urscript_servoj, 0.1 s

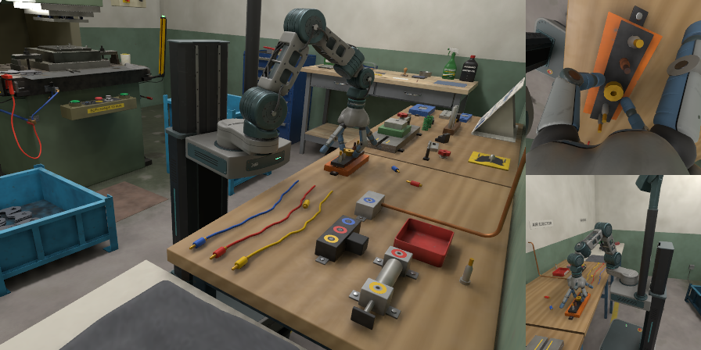R joints 13 -89 20 109 0 51 88, 314 322 60, 0 0 -100, 97 -22 0, 46, tips 0 -32 158, 123 0 139, 0 33 158, -123 0 139. Torso joints 576. Base. Camera 1023 -812 492, -66 65 -39, 68 73 5
servoj([0.2265, -1.5464, 0.3490, 1.8960, 0.0009, 0.8933, 1.5438])
rq_move(182)
set_thumb([0.000, -0.032, 0.158])
set_index([0.123, 0.000, 0.139])
set_middle([0.000, 0.033, 0.158])
set_ring([-0.123, 0.000, 0.139])
set_torso([0.576])
set_base([0.000, 0.000, 0.0000])

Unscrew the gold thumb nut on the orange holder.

servoj([0.2120, -1.5327, 0.3426, 1.9063, 0.0032, 0.8904, 2.0487])
rq_move(196)
set_thumb([0.000, -0.028, 0.156])
set_index([0.124, 0.000, 0.138])
set_middle([0.000, 0.027, 0.156])
set_ring([-0.124, 0.000, 0.138])
set_base([0.000, 0.000, 0.0002])
